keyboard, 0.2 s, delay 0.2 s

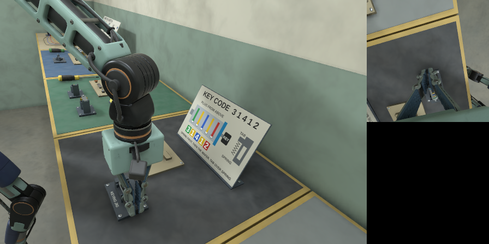R -69 392 323, 0 100 -1, -86 0 -52, 6. Camera 437, 4 49 87, 100 -9 0

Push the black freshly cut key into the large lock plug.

> a2 w4 x6
